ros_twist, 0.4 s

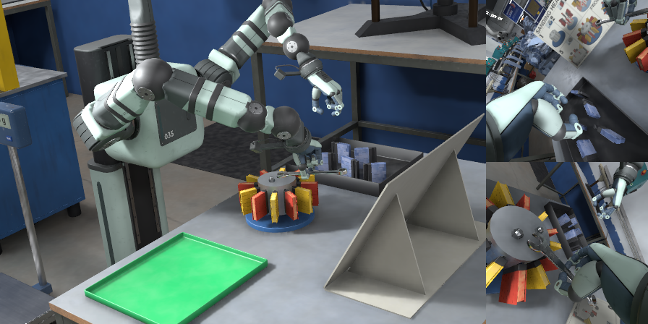R 544 0 119, 12 9 -99, -25 97 5, 3, tips 15 28 90, 15 48 91, 6 38 52, -9 36 47. L 446 245 180, 0 1 -100, -100 3 0, 15, tips 14 -20 91, 14 -59 92, 5 -36 62, -8 -34 55. Base. Camera 1416 -1276 784, -60 71 -37, 79 61 -9

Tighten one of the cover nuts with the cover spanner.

right_twist: {linear: {x: -0.011, y: 0.010, z: -0.040}, angular: {x: -0.03, y: 0.03, z: 0.16}}
right_gripper: {position: 0.000}
right_thumb: {thumb_x: 0.000, thumb_y: 0.000, thumb_z: 0.000}
right_index: {index_x: 0.000, index_y: 0.000, index_z: 0.000}
right_middle: {middle_x: 0.000, middle_y: 0.000, middle_z: 0.000}
right_ring: {ring_x: 0.000, ring_y: 0.000, ring_z: 0.000}
left_twist: {linear: {x: 0.001, y: 0.001, z: 0.000}, angular: {x: 0.00, y: 0.00, z: 0.00}}
left_gripper: {position: 0.015}
left_thumb: {thumb_x: 0.000, thumb_y: 0.000, thumb_z: 0.000}
left_index: {index_x: 0.000, index_y: 0.000, index_z: 0.000}
left_middle: {middle_x: 0.000, middle_y: 0.000, middle_z: 0.000}
left_ring: {ring_x: 0.000, ring_y: 0.000, ring_z: 0.000}
cmd_vel: {linear: {x: 0.000, y: 0.000}, angular: {z: 0.000}}
